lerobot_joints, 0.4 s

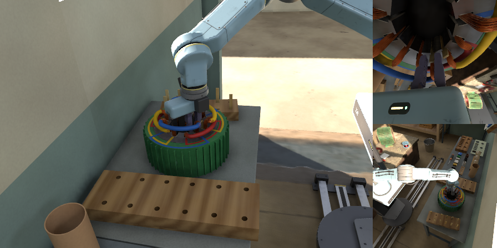R joints 3 58 46 77 -65 73 -106, 640 213 121, 1 -1 -100, -70 -71 0, 15. Torso joints 536. Base. Camera 471 864 561, 24 -80 -55, -97 -24 -8
{"j1.pos": 3.4, "j2.pos": 58.3, "j3.pos": 46.0, "j4.pos": 77.3, "j5.pos": -64.9, "j6.pos": 73.5, "j7.pos": -106.5, "grip.pos": 21, "t1.pos": 536.1, "forward.pos": 0.0, "left.pos": 0.0, "turn_left.pos": 0.0}

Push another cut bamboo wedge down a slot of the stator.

{"j1.pos": 3.7, "j2.pos": 55.3, "j3.pos": 46.3, "j4.pos": 75.8, "j5.pos": -63.3, "j6.pos": 77.5, "j7.pos": -109.4, "grip.pos": 21, "t1.pos": 536.1, "forward.pos": 0.0, "left.pos": 0.1, "turn_left.pos": 0.0}
